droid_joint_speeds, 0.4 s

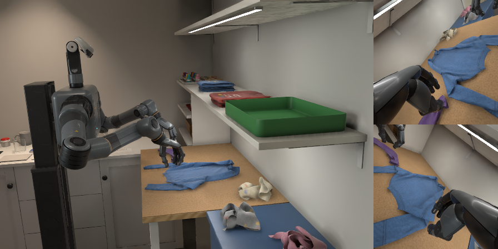R joints 2 74 -22 144 43 -58 36, 451 -190 967, 4 3 -100, 89 45 4, 26, tips 17 25 123, 25 68 125, 6 68 125, -15 69 121. L joints 0 49 -15 139 39 -75 18, 468 195 959, 3 0 -100, -88 47 -2, 26, tips 16 -25 124, 25 -68 124, 6 -68 124, -15 -69 121. Torso joints 683. Base. Camera 318 -1634 1463, 14 97 -22, 99 -15 -4

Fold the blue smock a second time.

[-0.29, -1.59, 0.52, 0.00, -0.37, -1.11, -1.06, 0.72, 0.000, 0.000, 0.000, 0.000, 0.000, 0.000, 0.000, 0.000, 0.000, 0.000, 0.000, 0.000, -0.08, 0.02, 0.05, 0.06, 0.03, 0.01, -0.03, 0.73, 0.000, 0.000, 0.000, 0.000, 0.000, 0.000, 0.000, 0.000, 0.000, 0.000, 0.000, 0.000, 0.000, 0.000, 0.000, 0.000]
